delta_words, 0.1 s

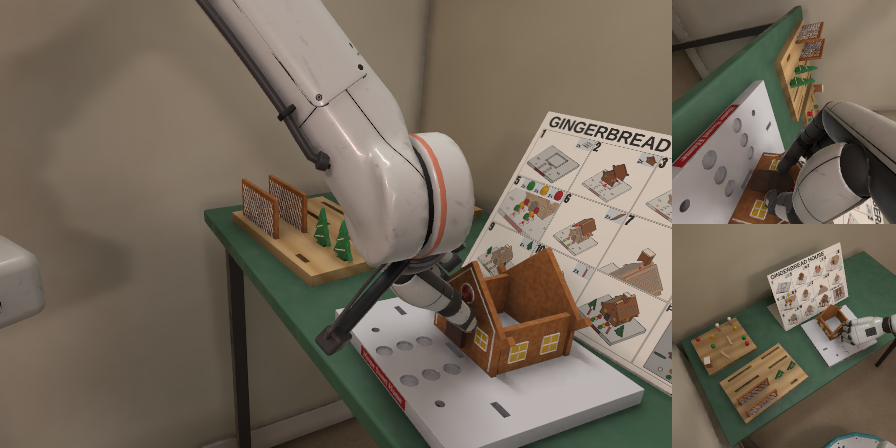R 146 317 530, 63 72 27, -40 0 92, 13, tips 21 43 176, 22 91 178, 10 64 89, -14 60 80, -31 59 72. Base. Camera 1181, 1 37 93, 100 -3 0

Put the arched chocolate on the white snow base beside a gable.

R right 1 down 6 away 1 close 13t501512497i502488497m500500500r500500500l501500500
